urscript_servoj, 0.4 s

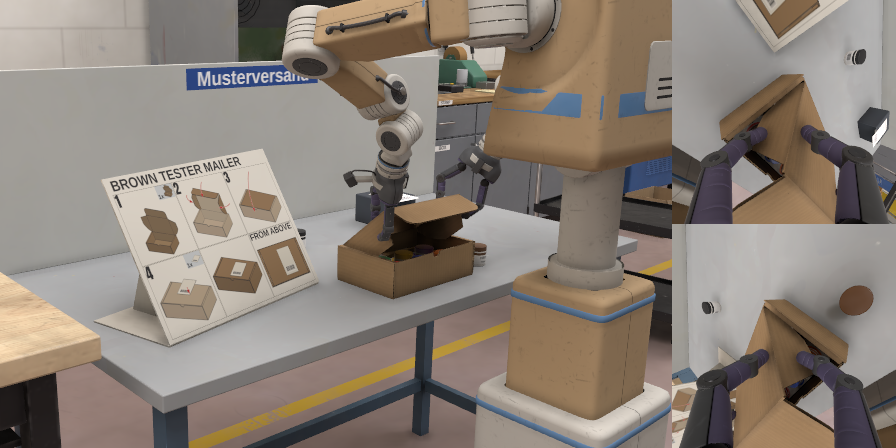R joints 82 25 -119 111 -37 -42 -46, 401 -115 139, 45 26 -85, -76 -39 -52, 31, tips 0 -26 146, 0 22 146. L joints 82 22 -118 110 -39 -41 -46, 402 103 136, 44 -26 -86, 75 -41 51, 38, tips 0 28 146, 0 -27 146. Torso joints 638. Base. Camera -700 1246 548, 71 -66 -25, -68 -73 2
servoj([1.4387, 0.4379, -2.0808, 1.9457, -0.6498, -0.7255, -0.8068]) # right
rq_move(192) # right
set_thumb([0.000, -0.026, 0.146]) # right
set_index([0.000, 0.022, 0.146]) # right
servoj([1.4300, 0.3915, -2.0674, 1.9113, -0.6749, -0.7166, -0.8086]) # left
rq_move(178) # left
set_thumb([0.000, 0.028, 0.146]) # left
set_index([0.000, -0.027, 0.146]) # left
set_torso([0.638])
set_base([0.000, 0.000, 0.0000])

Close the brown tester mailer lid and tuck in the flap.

servoj([1.4965, 0.5734, -2.0619, 2.1839, -0.7782, -0.7282, -0.5477]) # right
rq_move(180) # right
set_thumb([0.000, -0.028, 0.146]) # right
set_index([0.000, 0.026, 0.146]) # right
servoj([1.5100, 0.3701, -2.1294, 1.9283, -0.6952, -0.6425, -0.9607]) # left
set_index([0.000, -0.026, 0.146]) # left
set_base([0.000, 0.000, 0.0002])
